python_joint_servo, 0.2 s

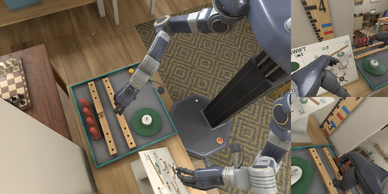R joints 49 51 -81 103 29 -58 19, 567 -117 129, 26 -1 -96, 85 47 23, 42, tips 15 18 124, 24 76 125, 6 76 125, -10 40 66, -21 39 60. L joints 72 30 -49 125 57 -98 22, 419 221 209, 0 -47 -88, -100 0 0, 96, tips 15 12 123, 21 -106 124, 4 -106 125, -13 -107 122, -28 -104 102. Torso joints 592. Base. Camera 634 192 985, -19 -34 -92, -91 40 4
right.servo_j([0.859, 0.883, -1.417, 1.800, 0.510, -1.018, 0.324])
right.gripper.move(0.042)
right.move_thumb(0.015, 0.018, 0.124)
right.move_index(0.024, 0.076, 0.125)
right.move_middle(0.006, 0.076, 0.125)
right.move_ring(-0.010, 0.040, 0.066)
right.move_little(-0.021, 0.039, 0.060)
left.servo_j([1.265, 0.525, -0.848, 2.189, 1.002, -1.711, 0.384])
left.gripper.move(0.096)
left.move_thumb(0.015, 0.012, 0.123)
left.move_index(0.021, -0.106, 0.124)
left.move_middle(0.004, -0.106, 0.125)
left.move_ring(-0.013, -0.107, 0.122)
left.move_little(-0.028, -0.104, 0.102)
torso.move(0.592)
base.move(0.000, 0.000, 0.000)

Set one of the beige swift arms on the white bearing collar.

right.servo_j([0.874, 0.862, -1.362, 1.728, 0.547, -0.966, 0.369])
right.gripper.move(0.043)
right.move_little(-0.021, 0.040, 0.059)
left.servo_j([1.267, 0.522, -0.849, 2.189, 0.999, -1.710, 0.381])
